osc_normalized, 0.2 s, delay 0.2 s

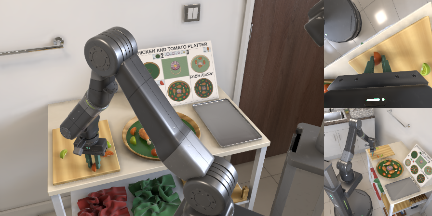R 545 -62 29, 0 0 -100, 94 35 0, 20. Base. Camera -109 560 866, 41 -72 -56, -87 -49 -1

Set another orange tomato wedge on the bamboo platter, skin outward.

[-0.019, -0.027, 0.112, 0.000, 0.001, 0.041, 0.70, 0.000, 0.000, 0.000]
